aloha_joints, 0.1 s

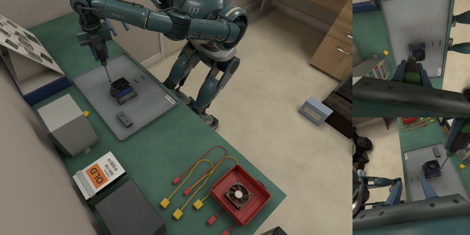R joints 112 52 -89 107 -46 66 -36, 415 -80 231, 0 71 -71, 100 0 1, 48. L joints 114 -3 -94 37 108 -105 -67, 559 11 226, 1 0 -100, -94 33 -1, 29. Torso joints 248. Base. Camera 774 722 778, -37 -44 -82, -76 65 -1
[1.989, -0.056, -1.636, 0.654, 1.894, -1.836, -1.168, 0.26, 1.957, 0.907, -1.551, 1.863, -0.809, 1.144, -0.624, 0.44, 0.248, 0.000, 0.000, 0.000]

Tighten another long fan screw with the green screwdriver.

[2.004, -0.054, -1.685, 0.659, 1.946, -1.822, -0.657, 0.00, 1.955, 0.909, -1.552, 1.865, -0.810, 1.142, -0.625, 0.44, 0.249, 0.000, 0.000, 0.000]
